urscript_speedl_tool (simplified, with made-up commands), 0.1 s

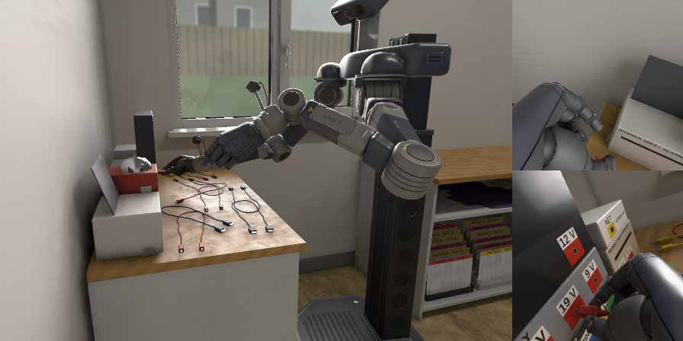R -355 320 1314, -87 44 -22, -32 -18 93, 0, tips 14 37 124, 16 58 125, 6 44 69, -10 40 61, -21 40 55. L -108 178 846, -61 69 40, 56 1 83, 18, tips 15 -24 124, 16 -70 125, 6 -43 75, -10 -40 66, -22 -39 60. Base. Camera 1175, 0 23 97, 100 0 0

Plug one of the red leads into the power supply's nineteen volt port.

right: speedl(in_tool([0.015, -0.012, 0.011, -0.10, 0.01, 0.26]), a=5)
right: rq_move(255)
right: set_thumb([0.000, 0.000, 0.000])
right: set_index([0.000, 0.000, 0.000])
right: set_middle([0.000, 0.000, 0.000])
right: set_ring([0.001, 0.000, -0.015])
right: set_little([0.000, 0.000, 0.000])
left: speedl(in_tool([0.000, 0.002, -0.003, 0.00, 0.00, 0.00]), a=5)
left: rq_move(206)
left: set_thumb([0.000, 0.000, 0.000])
left: set_index([0.000, 0.000, 0.000])
left: set_middle([0.000, 0.000, 0.000])
left: set_ring([0.000, 0.000, 0.000])
left: set_little([0.000, 0.000, 0.000])
set_base([0.000, 0.000, 0.00])
